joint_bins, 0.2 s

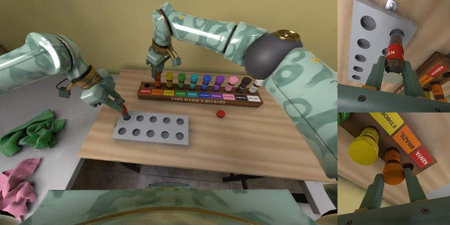R joints 102 1 -91 58 -116 90 156, 606 53 120, 16 21 -96, -82 57 -1, 36. L joints 85 59 -71 124 123 -96 8, 421 181 119, 4 -34 -94, 100 8 1, 29. Torso joints 279. Base. Head 0 56. Camera 161 0 452, 56 0 -83, 0 -100 0

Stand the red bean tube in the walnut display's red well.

128 128 128 128 128 128 128 56 128 129 128 129 128 128 128 46 128 128 128 128 128 128
